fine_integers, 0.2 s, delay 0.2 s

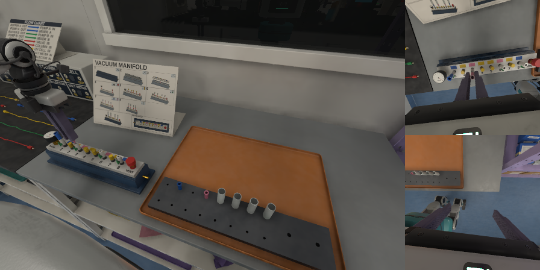R 307 -316 405, 0 0 -100, 0 -100 0, 128. L 323 623 150, 0 0 -100, 14 -99 0, 14. Base. Head 27 42. Camera 144 38 535, 66 34 -67, 45 -89 0
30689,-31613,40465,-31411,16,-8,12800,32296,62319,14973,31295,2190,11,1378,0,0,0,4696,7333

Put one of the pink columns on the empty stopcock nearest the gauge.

30696,-31606,40468,-31412,17,-7,12800,32314,62314,14139,31290,2189,18,0,0,-4,-2,4720,7333
